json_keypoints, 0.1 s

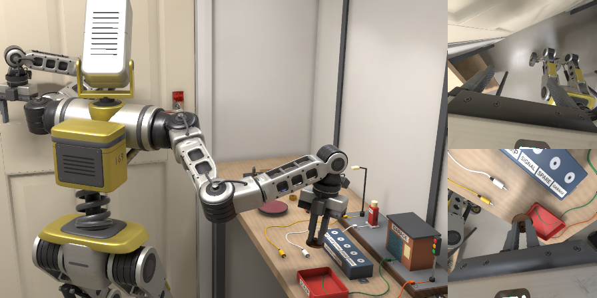R -40 -613 104, -7 11 -99, -16 -98 -10, 14. L 169 384 245, 0 0 -100, 0 -100 0, 110. Base. Camera -1456 -842 846, 89 30 -34, 32 -95 1
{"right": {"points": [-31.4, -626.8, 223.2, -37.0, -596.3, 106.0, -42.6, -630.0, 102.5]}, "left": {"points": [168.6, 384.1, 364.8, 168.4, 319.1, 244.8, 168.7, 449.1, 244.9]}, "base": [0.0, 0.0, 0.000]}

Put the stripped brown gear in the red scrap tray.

{"right": {"points": [-63.4, -645.5, 214.2, -70.5, -622.4, 96.2, -74.3, -642.0, 94.3]}, "left": {"points": [168.5, 384.3, 365.0, 168.4, 319.4, 244.9, 168.7, 449.4, 245.0]}, "base": [-0.1, 0.0, 0.000]}
